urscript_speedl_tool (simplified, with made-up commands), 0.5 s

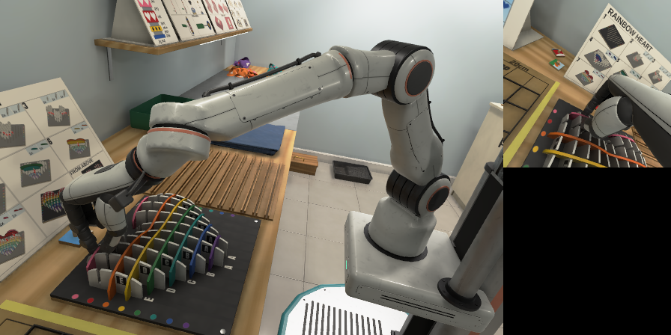R -230 422 432, -6 100 0, -96 -6 29, 0, tips 22 56 176, 23 76 178, 9 65 90, -14 61 80, -31 60 73. Base. Camera 1302, 5 46 89, 99 -12 0

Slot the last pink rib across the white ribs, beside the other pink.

speedl(in_tool([-0.001, 0.000, -0.010, 0.00, 0.00, 0.00]), a=5)
rq_move(255)
set_thumb([-0.004, -0.030, 0.008])
set_index([-0.006, 0.031, 0.011])
set_middle([0.000, 0.000, 0.000])
set_ring([0.000, 0.000, 0.000])
set_little([0.000, 0.000, 0.000])
set_base([0.000, 0.000, 0.000])
